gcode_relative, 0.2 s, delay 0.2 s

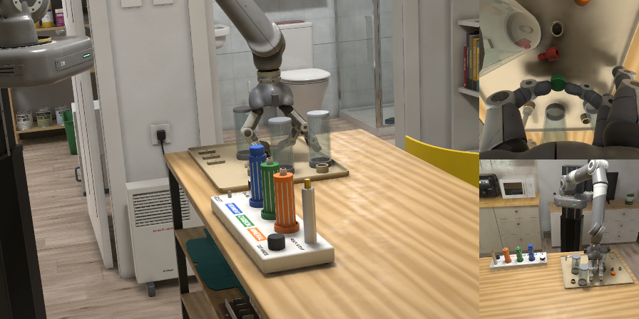R 544 342 42, 1 1 -100, 92 39 2, 22, tips 0 -26 158, 30 103 172, 0 19 160, -30 104 172. Base. Camera 951 -1618 534, -24 94 -25, 97 23 -7

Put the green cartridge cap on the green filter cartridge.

G91 G1 X-0.5 Y-0.6 Z51.9 A0.0 B0.0 C0.0 S6.6
